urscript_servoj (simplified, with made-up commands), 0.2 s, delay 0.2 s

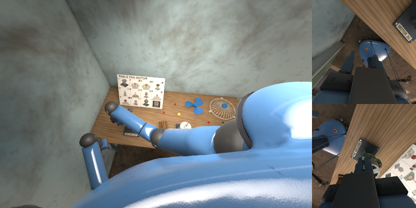R joints -37 26 72 0 -98 -64, 488 95 985, 1 0 -100, 98 19 1, 8. L joints 6 -12 113 0 -101 -5, 358 243 949, 0 0 -100, 2 -100 0, 52. Torso joints 845. Base. Camera 95 -24 1757, 50 -19 -84, -35 -94 0
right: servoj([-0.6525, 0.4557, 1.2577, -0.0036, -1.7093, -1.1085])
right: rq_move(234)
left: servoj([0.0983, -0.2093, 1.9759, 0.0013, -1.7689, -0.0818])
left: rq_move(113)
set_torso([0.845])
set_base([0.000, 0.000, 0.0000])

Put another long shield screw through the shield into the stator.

right: servoj([-0.6524, 0.4561, 1.2287, -0.0037, -1.6798, -1.1085])
right: rq_move(255)
set_base([0.000, 0.000, 0.0001])
